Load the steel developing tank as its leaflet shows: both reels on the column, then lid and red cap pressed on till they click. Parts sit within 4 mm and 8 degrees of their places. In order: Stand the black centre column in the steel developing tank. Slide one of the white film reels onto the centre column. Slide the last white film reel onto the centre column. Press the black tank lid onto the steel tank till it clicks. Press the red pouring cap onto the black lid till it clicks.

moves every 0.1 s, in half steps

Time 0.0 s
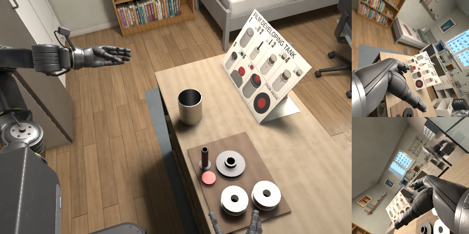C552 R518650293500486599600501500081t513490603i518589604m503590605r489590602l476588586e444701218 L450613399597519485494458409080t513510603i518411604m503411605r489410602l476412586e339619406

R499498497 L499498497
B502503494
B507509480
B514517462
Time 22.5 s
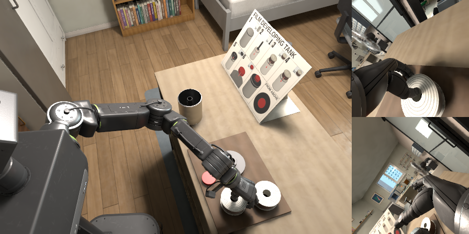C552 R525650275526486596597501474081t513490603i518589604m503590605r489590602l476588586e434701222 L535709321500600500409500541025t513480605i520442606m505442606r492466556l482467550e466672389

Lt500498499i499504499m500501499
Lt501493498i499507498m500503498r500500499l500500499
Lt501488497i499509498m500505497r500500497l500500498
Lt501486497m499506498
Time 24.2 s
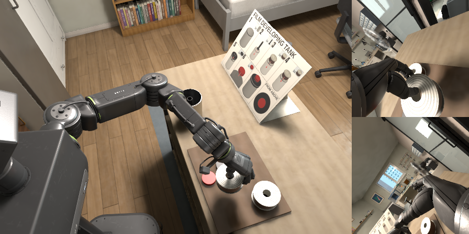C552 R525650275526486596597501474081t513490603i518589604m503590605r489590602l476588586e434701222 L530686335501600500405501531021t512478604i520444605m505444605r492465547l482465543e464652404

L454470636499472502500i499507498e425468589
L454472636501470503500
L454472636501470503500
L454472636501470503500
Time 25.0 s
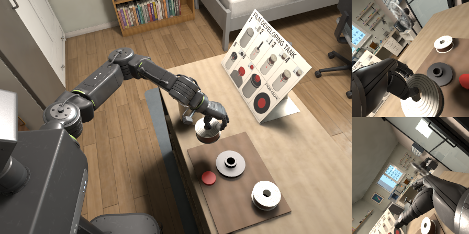C552 R525650276526486596597501474081t513490603i518589604m503590605r489590602l476588586e434701222 L516677379501600499400501499021t512478604i520445605m505444605r492464547l482465543e436644429

L454472635501472503500
L454472635502470501500
L455474633502470501500
L455476633502472501500
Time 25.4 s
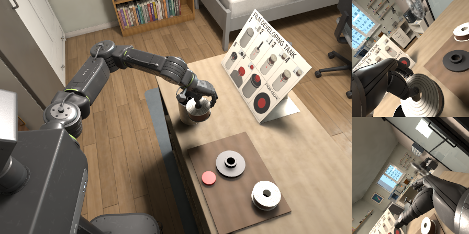C552 R525650276526486596597501474081t513490603i518589604m503590605r489590602l476588586e434701222 L509673401501600500401501483021t512478604i520445605m505444605r492464547l482465543e420639434

L459484623500478500500
L462492610502486501500
L469502587502492501500
L477510560
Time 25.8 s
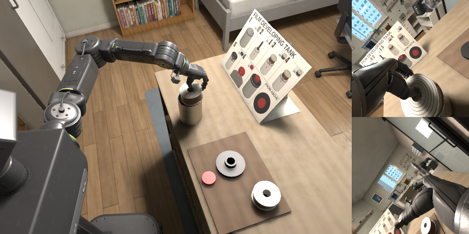C552 R525650276526486596597501474081t513490603i518589604m503590605r489590602l476588586e434701222 L503672419500600500403500474021t512478604i520445605m505444605r492464547l482465543e409636436

L486516535
L494520517
L496518505
hold
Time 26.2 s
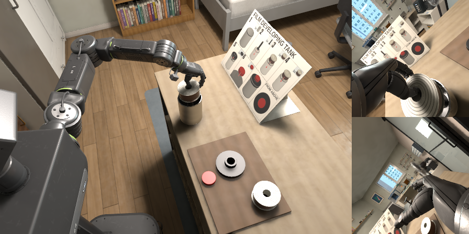C552 R525650276526486596597501474081t513490603i518589604m503590605r489590602l476588586e434701222 L502675424500600500404500473021t512478604i520445605m505444605r492464547l482465543e406635436

hold
hold
hold
hold
L498498499
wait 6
L498498495
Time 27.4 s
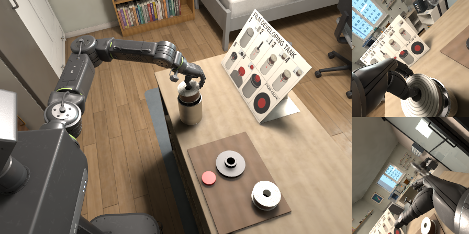C552 R525650276526486596597501474081t513490603i518589604m503590605r489590602l476588586e434701222 L502676424500600500404500473021t512478604i520445605m505444605r492464547l482465543e406635436

hold
hold
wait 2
L499500497499500502500
L500504496498500506500
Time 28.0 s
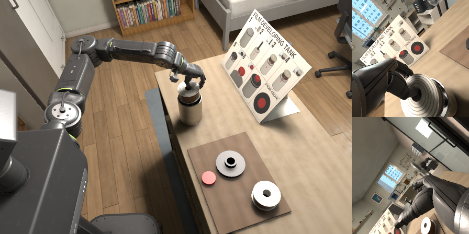C552 R525650276526486596597501474081t513490603i518589604m503590605r489590602l476588586e434701222 L502676424500600500404500473021t512478604i520445605m505444605r492464547l482465543e406635436

L501508496497500507500
L501510496499500508500
L501512496500500506500
L499512497
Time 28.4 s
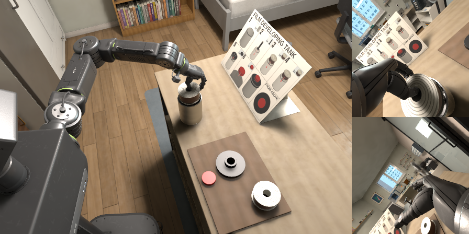C552 R525650276526486596597501474081t513490603i518589604m503590605r489590602l476588586e434701222 L502678424496600499404496473021t512478604i520445605m505444605r492464547l482465543e408636436

L499512497
L499512497
L499512497
L499512497
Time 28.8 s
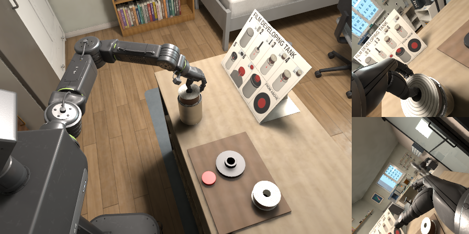C552 R525650276526486596597501474081t513490603i518589604m503590605r489590602l476588586e434701222 L502680423495600499404495473021t512478604i520445605m505444605r492464547l482465543e408636436

L498512499
L496512499
L496512499
L497512497
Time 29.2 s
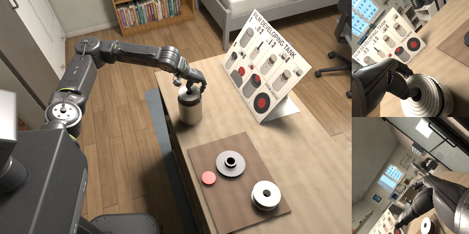C552 R525650276526486596597501474081t513490603i518589604m503590605r489590602l476588586e434701222 L502682423495600499404495473021t512478604i520445605m505444605r492464547l482465543e408636436

L499514497t500487497
L498498499
hold
hold
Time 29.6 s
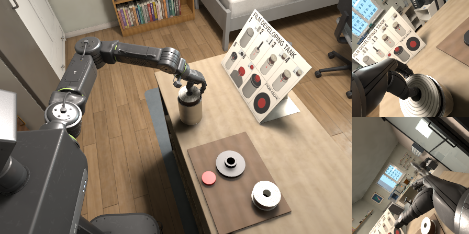C552 R525650276526486596597501474081t513490603i518589604m503590605r489590602l476588586e434701222 L502683424495600499404495473021t512478604i520445605m505444605r492464547l482465543e408636436

hold
hold
hold
L499496497
L499492497
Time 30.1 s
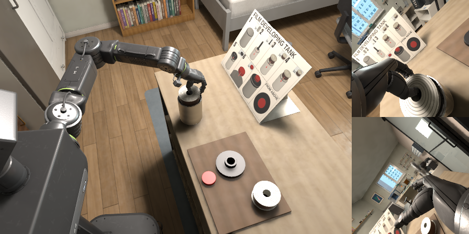C552 R525650276526486596597501474081t513490603i518589604m503590605r489590602l476588586e434701222 L502683424495600499404495473021t511478604i520445605m505444605r492464547l482465543e408636436

L499484497
L497478497
L497474497
L496474499
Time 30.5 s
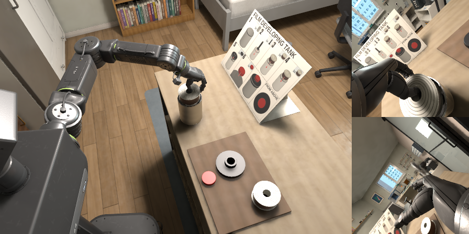C552 R525650276526486596597501474081t513490603i518589604m503590605r489590602l476588586e434701222 L502680423495600499404495473021t511478604i520445605m505444605r492464547l482465543e408636436

L498476499
L498484499
L499490497
hold
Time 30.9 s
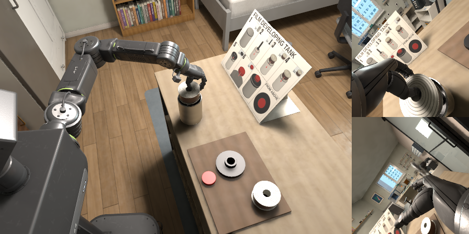C552 R525650276526486596597501474081t513490603i518589604m503590605r489590602l476588586e434701222 L502677423495600499404495473021t511478604i520445605m505444605r492464547l482465543e408636436

hold
Lt502487497m501505499
hold
hold
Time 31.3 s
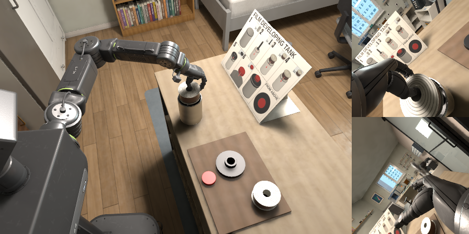C552 R525650276526486596597501474081t513490603i518589604m503590605r489590602l476588586e434701222 L502677423495600499404495473021t512478604i520445605m506444605r492464547l482465543e409636436

hold
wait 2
L498500499498500499500
L497504501494500500500
L499508502
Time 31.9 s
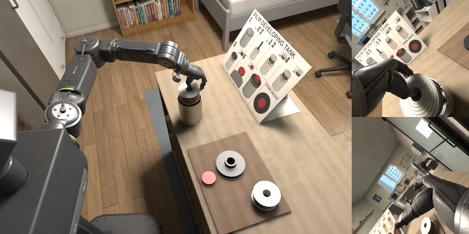C552 R525650276526486596597501474081t513490603i518589604m503590605r489590602l476588586e434701222 L502678424495600497404495473021t512478604i520445605m506444605r492464547l482465543e408636436

L497512501t503487496m499505498
L497512501498500499500
L498512499
L498512499
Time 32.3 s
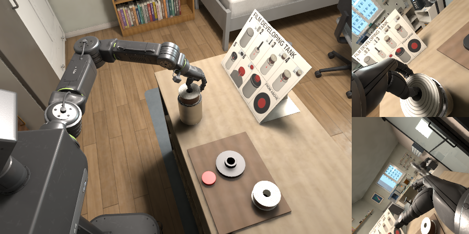C552 R525650276526486596597501474081t513490603i518589604m503590605r489590602l476588586e434701222 L502680424495600496404494473021t513478604i520445605m505444605r492464547l482465543e408636436

L499512497
L499512497
L499512497
L497512497
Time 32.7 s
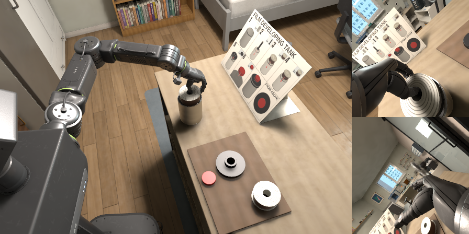C552 R525650276526486596597501474081t513490603i518589604m503590605r489590602l476588586e434701222 L503682424495600496404494473021t513478604i520444605m505444605r492464547l482465543e408636436

L496512499
L496512499
L498514499t501490498m500504499
L499512497t501492498m500504499
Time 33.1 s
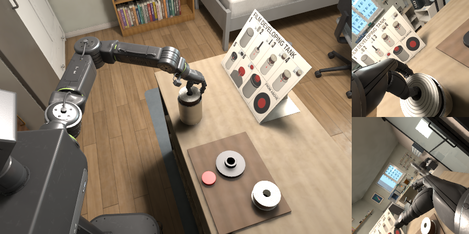C552 R525650276526486596597501474081t513490603i518589604m503590605r489590602l476588586e434701222 L502685424495600496404494473021t513478604i520444605m505444605r492464547l482465543e408636436

L499508497t501493499i499507499
Lt501492498i499506499m500503499
Lt501491498
hold
hold
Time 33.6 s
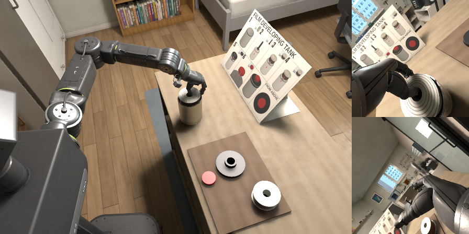C552 R525650276526486596597501474081t513490603i518589604m503590605r489590602l476588586e434701222 L502685424495600496404494473022t513479604i520445606m506444605r492464547l482465543e408636436

Lt501493499i499504499m500502500
Lt500498500i500501500m500501500
Lt500501500i500499500m500499500
Lt500501500i500499500
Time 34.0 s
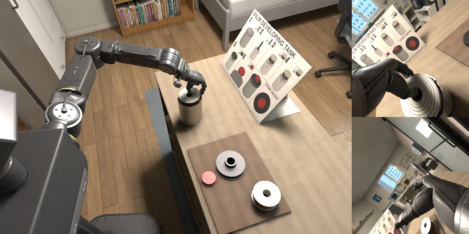C552 R525650276526486596597501474081t513490603i518589604m503590605r489590602l476588586e434701222 L502685424495600496404494473023t513480605i520444606m506444605r492464547l482465543e408636436

Lt500502500i500498500m500498500
Lt500502500i500497500m500497500
Lt500505500i500493500m500494500r500501501l500501501
Lt500506500i500492500m500493500r500502503l500500502
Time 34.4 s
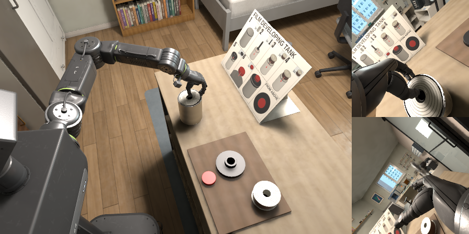C552 R525650276526486596597501474081t513490603i518589604m503590605r489590602l476588586e434701222 L502685424495600496404494473030t513483605i520440606m506440605r492464547l482465543e408636436

Lt500504500r500501505l500501503
Lr500501504l501502503
Ll501502504
Lr500500502
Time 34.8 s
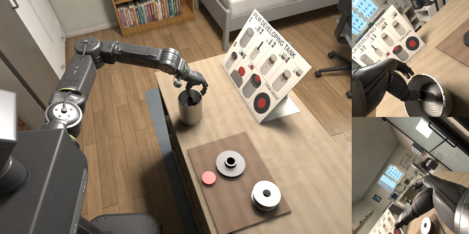C552 R525650276526486596597501474081t513490603i518589604m503590605r489590602l476588586e434701222 L502685424495600496404494473039t512487605i520434606m506435605r492466552l482467547e408636436

L498496499r500500502l500500503
L498482499
L500466494r500500502
L513456473496502499500
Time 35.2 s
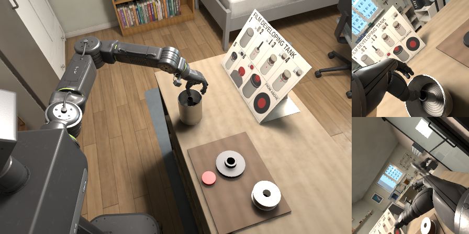C552 R525650276526486596597501474081t513490603i518589604m503590605r489590602l476588586e434701222 L502683424495600496404494473040t512487605i520434606m506435605r492466554l482467550e408636436

L529458447491504496500
L544476425479508494500r500500501
L554496411467512491500
L558510406459514490500
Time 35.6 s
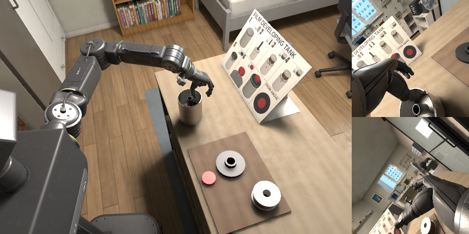C552 R525650276526486596597501474081t513490603i518589604m503590605r489590602l476588586e434701222 L509679414497599487403495477040t512487605i520434606m506435605r492466555l482467550e414638435

L557518402455518489500
L561520397457520490500
L566524390459522490500
L571524382464522493500e584542470
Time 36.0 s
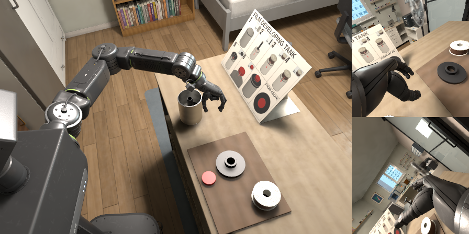C552 R525650276526486596597501474081t513490603i518589604m503590605r489590602l476588586e434701222 L519682397499593464401495489040t512487605i520434606m506435605r492466555l482467550e424644433

L574526376470524495500e594542461
L574524374482524495500
L575524372493526495500
L574524370507526494500
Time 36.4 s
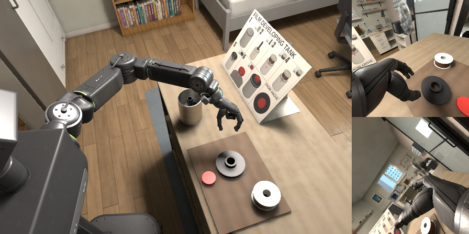C552 R525650276526486596597501474081t513490603i518589604m503590605r489590602l476588586e434701222 L531686377495588453400496503040t512487605i520434606m506435605r492466556l482467550e439650426

L574524370517526494500
L572520369529524492500
L570520375536524490500e607500402
L563518381541522488500
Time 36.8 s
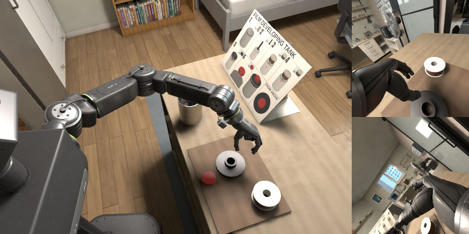C552 R525650276526486596597501474081t513490603i518589604m503590605r489590602l476588586e434701222 L543690357492593464402498518040t513487605i520434606m506435605r492466556l482467550e457654412

L560518388544522487500
L556518393544520485500
L555522397544518485500
L555532397537514487500
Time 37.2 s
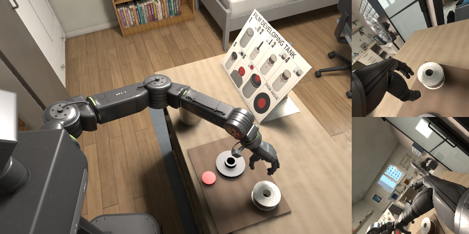C552 R525650276526486596597501474081t513490603i518589604m503590605r489590602l476588586e434701222 L553694340495599488404499529040t513487605i520434606m506435605r492466556l482467550e470652395

L554538399528510489500
L545540417516506491500
L532538439
L517526468
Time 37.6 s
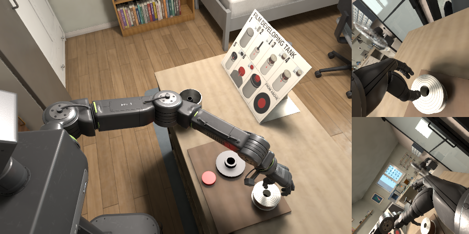C552 R525650275526486596597501474081t513490603i518589604m503590605r489590602l476588586e434701222 L561700326499600499406499533040t513487605i520434606m506435605r492466556l482467550e477653377

hold
hold
hold
hold
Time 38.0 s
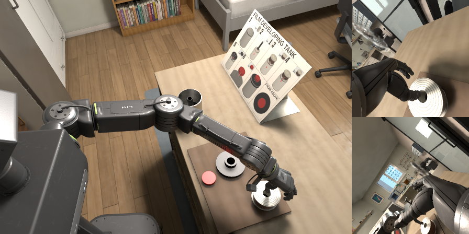C552 R525650275526486596597501474081t513490603i518589604m503590605r489590602l476588586e434701222 L562702324500600500406500533040t513487605i520434606m506435605r492466556l482467550e478654375

hold
hold
L497500503
hold
hold
L497498503
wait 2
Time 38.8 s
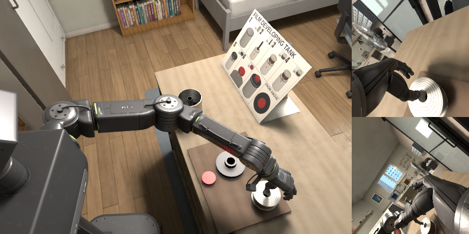C552 R525650275526486596597501474081t513490603i518589604m503590605r489590602l476588586e434701222 L562702325500600500406500533040t513487605i520434606m506435605r492466556l482467550e477654375

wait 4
L497506501
L497514501
L496524500
L496530500t500497500i500504500m500503500
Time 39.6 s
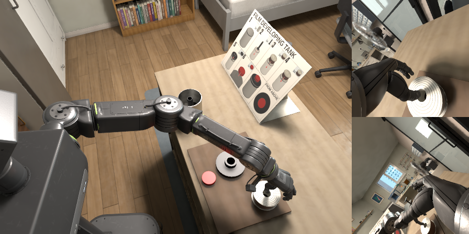C552 R525650275526486596597501474081t513490603i518589604m503590605r489590602l476588586e434701222 L562704325500600500406500533040t513487605i520434606m506435605r492466556l482467550e477655375

L498530499t500495500i500506500m500505500
L498526499t500495500i500507500m500505500
L497516501t500495500i500507500m500506500
Lt500496500i500507500m500506500
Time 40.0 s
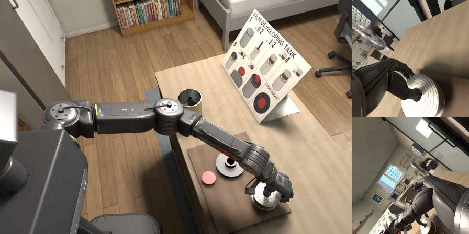C552 R525650275526486596597501474081t513490603i518589604m503590605r489590602l476588586e434701222 L562709325500600500406500533028t513482605i520441606m506440605r492466556l482467550e477657374

Lt500496500i500507500m500506500
Lt500495500i499503499m500506500
Lt500500499m500506500
Lt500494499i499506499m499502499
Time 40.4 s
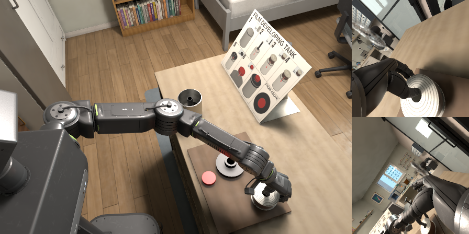C552 R525650275526486596597501474081t513490603i518589604m503590605r489590602l476588586e434701222 L562709325500600500406500533023t512481605i520445606m506446606r492466556l482467550e477657374

Lt501489497i499509498m499503497r500500498l500500498
Lt501483496i499509498m499505497
Lr500500497l501500498
Ll501499498
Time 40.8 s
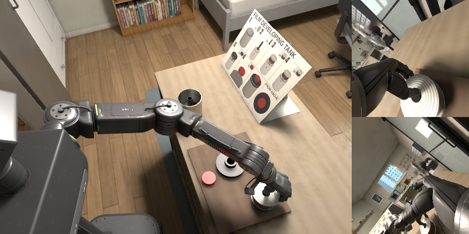C552 R525650275526486596597501474081t513490603i518589604m503590605r489590602l476588586e434701222 L562709325500600500406500533020t512480604i520447606m505447605r492466553l482467548e477657374

L497490501r500500498
L497478501r500500498l500500498e504484501
L497454501
L495426502r500500498l500500498
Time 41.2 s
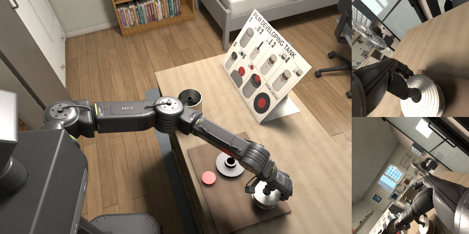C552 R525650275526486596597501474081t513490603i518589604m503590605r489590602l476588586e433701222 L562705325500600500406500533020t512480604i520447606m505446605r492466551l482467546e477655375

L486404518500496500500
L472394540500492500500r500500498l500500498
L455404573500486500500
L438428598500482500500e461470612
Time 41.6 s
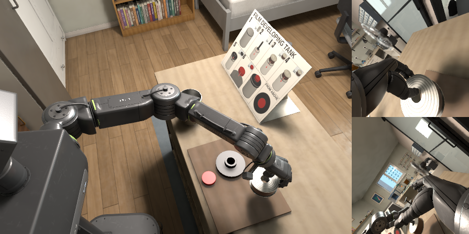C552 R525650275526486596597501474081t513490603i518589604m503590605r489590602l476588586e433701222 L557689332501600500404501528020t512480604i520447606m505446605r492466549l482467544e476649383

L429450618499478502500i499508497r499499499l500499499e448480619
L424464625499476502500e438486617
L421470628499476502500e429488612
L421472626499476502500e424488603
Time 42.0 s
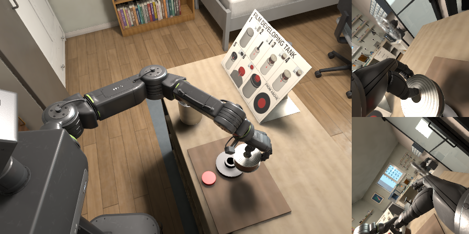C552 R525650276526486596597501474081t513490603i518589604m503590605r489590602l476588586e434701222 L546683351501600500401501516020t512480604i520447605m505447605r491466548l482466543e467646403

L421474628499476502500i499508498r500499499l500499500e418486597
L421474628501474503500e412484590
L421474628501474503500e408480582
L421474626501474503500
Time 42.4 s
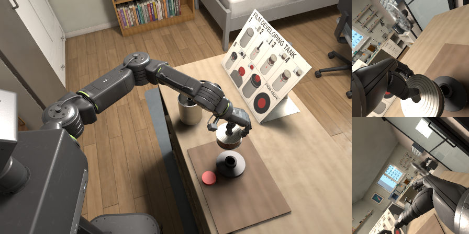C552 R525650276526486596597501474081t513490603i518589604m503590605r489590602l476588586e434701222 L534679372501600500400501502020t512480604i521447606m505446605r491465547l482465543e453643418

L421472626499476502500
L421474626499476502500
L421474626499476502500
L421474626501474503500
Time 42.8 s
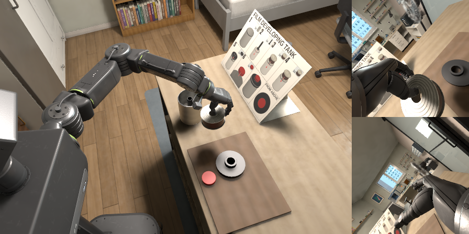C552 R525650276526486596597501474081t513490603i518589604m503590605r489590602l476588586e434701222 L521675392501600499401501489020t512480604i521447606m505446605r491465547l482465543e436641429

L421474626501474503500
L421476626501476503500
L423480622499480502500
L429488612500484500500
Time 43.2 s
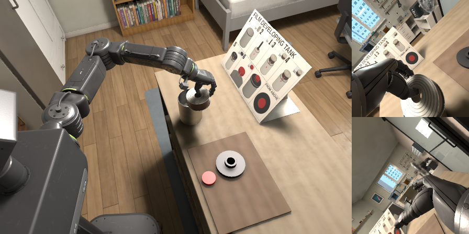C552 R525650276526486596597501474081t513490603i518589604m503590605r489590602l476588586e434701222 L509672412500600499403500476020t512480604i521447606m505446605r491465547l482465543e419638435

L441500593
L456510569
L471518542
L483522521
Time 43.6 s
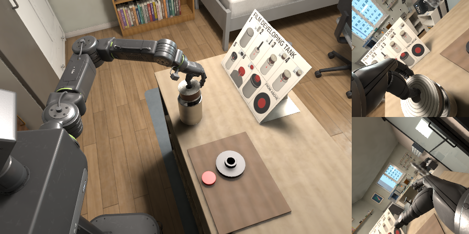C552 R525650276526486596597501474081t513490603i518589604m503590605r489590602l476588586e434701222 L503674423501600500404501473020t512480604i521447606m505446605r491465547l482465543e407636436

L491520507501500503500
L496512500
hold
hold
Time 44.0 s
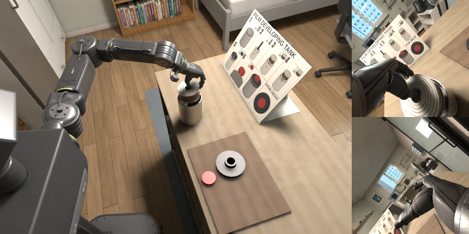C552 R525650276526486596597501474081t513490603i518589604m503590605r489590602l476588586e434701222 L502676424500600500404500473020t512480604i521447606m505446605r491465547l482465543e406635436

Lt503485496r500499499
hold
hold
hold
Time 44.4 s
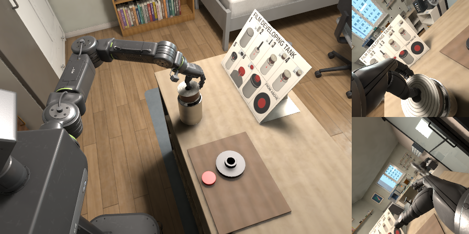C552 R525650276526486596597501474081t513490603i518589604m503590605r489590602l476588586e434701222 L502676424500600500404500473020t513480604i521447606m505447605r491464547l482465543e406636436

L499496497
L500496496
hold
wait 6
L499500497
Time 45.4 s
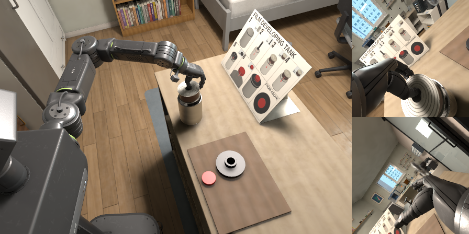C552 R525650276526486596597501474081t513490603i518589604m503590605r489590602l476588586e434701222 L502676424500600500404500473020t513480604i521447606m505447605r491464547l482465543e406636436

L501506498500500504500
L501510498502500507500
L501512498501500509500
L501512498502500507500
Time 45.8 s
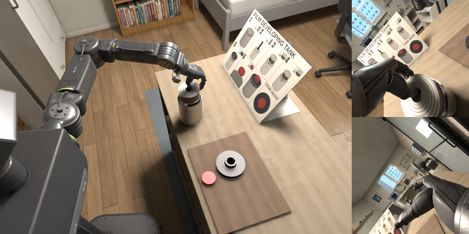C552 R525650276526486596597501474081t513490603i518589604m503590605r489590602l476588586e434701222 L503678424496600500404496473020t513480604i521447606m505447605r491464547l482465543e408636436

L499512497
L498512499
L498512499
L498512499
